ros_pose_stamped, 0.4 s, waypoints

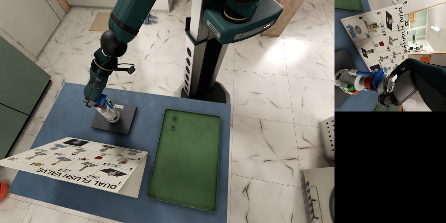R 166 -701 1083, -40 -46 -79, 75 -66 0, 35, tips 15 12 124, 15 80 125, 6 43 74. Base. Camera 562 -524 1582, -39 10 -91, 41 91 -7
pose: {position: {x: 0.1662, y: -0.7013, z: 1.0828}, orientation: {x: 0.863, y: 0.390, z: -0.291, w: 0.133}}
gripper: {position: 0.0346}
thumb: {thumb_x: 0.0151, thumb_y: 0.0119, thumb_z: 0.1240}
index: {index_x: 0.0147, index_y: 0.0798, index_z: 0.1252}
middle: {middle_x: 0.0059, middle_y: 0.0433, middle_z: 0.0743}
base: {forward: 0.0000, left: 0.0000, turn_left: 0.000}

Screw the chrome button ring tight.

pose: {position: {x: 0.1653, y: -0.7030, z: 1.0832}, orientation: {x: 0.909, y: 0.341, z: -0.224, w: 0.089}}
gripper: {position: 0.0189}
thumb: {thumb_x: 0.0153, thumb_y: 0.0157, thumb_z: 0.1241}
index: {index_x: 0.0151, index_y: 0.0763, index_z: 0.1252}
middle: {middle_x: 0.0059, middle_y: 0.0433, middle_z: 0.0713}
base: {forward: 0.0003, left: 0.0000, turn_left: 0.000}
